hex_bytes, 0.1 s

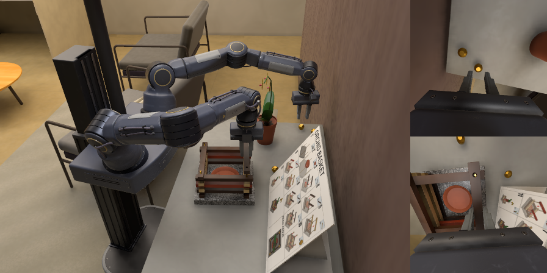R 102 778 949, 0 100 0, 100 0 -8, 19. L 393 863 1296, -1 100 0, -100 -1 3, 27. Base. Camera 937, -4 59 81, 100 6 0

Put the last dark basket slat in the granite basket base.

7F97F781D800800800FF6800800800800800800C17800800800
